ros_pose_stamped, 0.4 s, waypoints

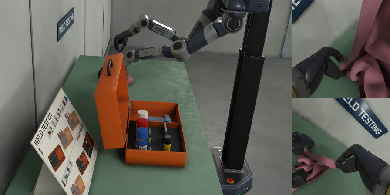R 675 -115 168, 14 -1 -99, 99 -9 14, 0, tips 15 35 125, 24 47 125, 6 50 127, -10 43 56, -22 41 51. L 736 34 21, 22 -5 -97, -95 20 -23, 33, tips 15 -23 125, 24 -71 125, 6 -72 126, -10 -40 66, -21 -39 60. Base. Camera 555 2125 837, -3 -92 -40, -100 0 7
right_pose: {position: {x: 0.6752, y: -0.1154, z: 0.1679}, orientation: {x: 0.736, y: 0.673, z: 0.048, w: 0.049}}
right_gripper: {position: 0.0000}
right_thumb: {thumb_x: 0.0149, thumb_y: 0.0348, thumb_z: 0.1254}
right_index: {index_x: 0.0237, index_y: 0.0473, index_z: 0.1247}
right_middle: {middle_x: 0.0065, middle_y: 0.0500, middle_z: 0.1268}
right_ring: {ring_x: -0.0103, ring_y: 0.0431, ring_z: 0.0560}
right_little: {little_x: -0.0218, little_y: 0.0415, little_z: 0.0507}
left_pose: {position: {x: 0.7364, y: 0.0335, z: 0.0209}, orientation: {x: -0.625, y: 0.773, z: -0.089, w: 0.071}}
left_gripper: {position: 0.0334}
left_thumb: {thumb_x: 0.0151, thumb_y: -0.0230, thumb_z: 0.1246}
left_index: {index_x: 0.0237, index_y: -0.0712, index_z: 0.1251}
left_middle: {middle_x: 0.0064, middle_y: -0.0716, middle_z: 0.1256}
left_ring: {ring_x: -0.0097, ring_y: -0.0401, ring_z: 0.0661}
left_little: {little_x: -0.0211, little_y: -0.0392, little_z: 0.0599}
base: {forward: 0.0000, left: 0.0000, turn_left: 0.000}

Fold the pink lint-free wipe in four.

right_pose: {position: {x: 0.6754, y: -0.1148, z: 0.1671}, orientation: {x: 0.739, y: 0.671, z: 0.046, w: 0.050}}
right_thumb: {thumb_x: 0.0188, thumb_y: 0.0686, thumb_z: 0.1105}
right_index: {index_x: 0.0189, index_y: 0.0339, index_z: 0.1186}
right_middle: {middle_x: 0.0045, middle_y: 0.0336, middle_z: 0.1166}
right_ring: {ring_x: -0.0104, ring_y: 0.0434, ring_z: 0.0559}
right_little: {little_x: -0.0214, little_y: 0.0414, little_z: 0.0506}
left_pose: {position: {x: 0.7362, y: 0.0340, z: 0.0189}, orientation: {x: -0.625, y: 0.773, z: -0.085, w: 0.071}}
left_gripper: {position: 0.0221}
left_thumb: {thumb_x: 0.0151, thumb_y: -0.0291, thumb_z: 0.1246}
left_index: {index_x: 0.0237, index_y: -0.0660, index_z: 0.1253}
left_middle: {middle_x: 0.0064, middle_y: -0.0656, middle_z: 0.1256}
left_little: {little_x: -0.0216, little_y: -0.0396, little_z: 0.0591}
base: {forward: 0.0000, left: 0.0004, turn_left: 0.000}
